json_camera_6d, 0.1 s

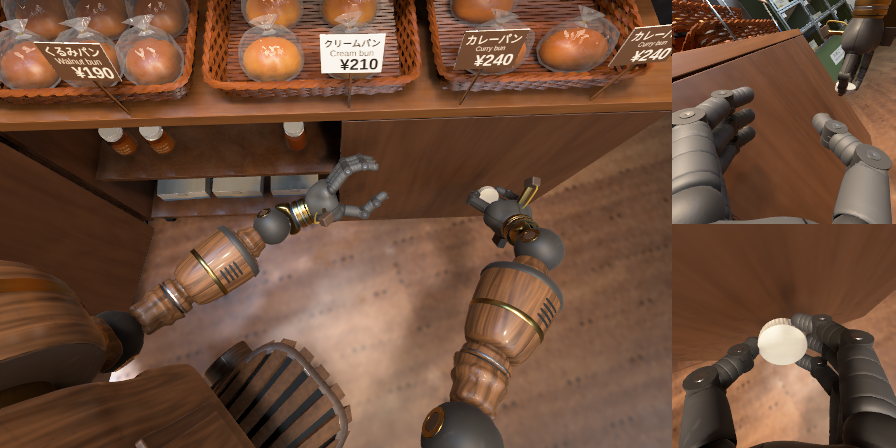R 351 -59 819, 2 -44 90, 97 22 9, 41, tips 0 -31 144, 23 16 146, 0 28 146, -23 17 146. L 79 -88 730, 92 -40 -7, 38 79 48, 59, tips 0 39 145, 23 -37 147, 0 -37 147, -23 -38 147. Camera 1254, 0 -29 -96
{"right": {"position": [0.351, -0.059, 0.819], "rotation": [0.241, -0.869, -0.433, 0.970, 0.224, 0.091], "gripper": 0.041, "thumb": [0.000, -0.031, 0.144], "index": [0.023, 0.016, 0.146], "middle": [0.000, 0.028, 0.146], "ring": [-0.023, 0.017, 0.146]}, "left": {"position": [0.079, -0.088, 0.730], "rotation": [0.138, 0.461, -0.877, 0.379, 0.793, 0.477], "gripper": 0.059, "thumb": [0.000, 0.039, 0.145], "index": [0.023, -0.037, 0.147], "middle": [0.000, -0.037, 0.147], "ring": [-0.023, -0.038, 0.147]}}

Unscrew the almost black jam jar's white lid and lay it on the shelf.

{"right": {"position": [0.351, -0.059, 0.819], "rotation": [0.241, -0.869, -0.433, 0.970, 0.224, 0.091], "gripper": 0.026, "thumb": [0.000, 0.002, 0.131], "index": [0.023, -0.001, 0.139], "middle": [0.000, 0.007, 0.140], "ring": [-0.023, -0.002, 0.139]}, "left": {"position": [0.118, -0.092, 0.728], "rotation": [0.144, 0.504, -0.851, 0.290, 0.801, 0.524], "gripper": 0.059, "thumb": [0.000, 0.039, 0.145], "index": [0.023, -0.038, 0.147], "middle": [0.000, -0.037, 0.147], "ring": [-0.023, -0.038, 0.147]}}
